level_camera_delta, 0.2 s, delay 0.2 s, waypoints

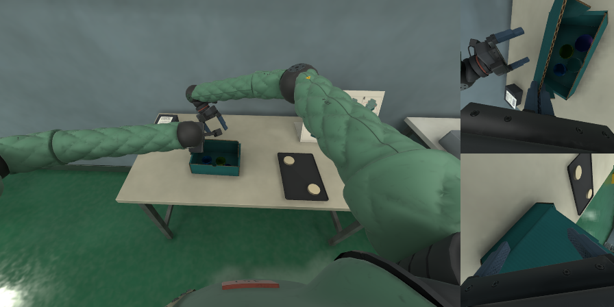R -66 623 708, 50 78 -38, 72 -62 -32, 110. L -119 536 554, 4 74 67, -5 67 -74, 2. Base. Head -12 48. Camera 1552, 0 75 66, 100 0 0

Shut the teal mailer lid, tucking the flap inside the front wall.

R496538484501494502501 L500500501500500500498 B500500500
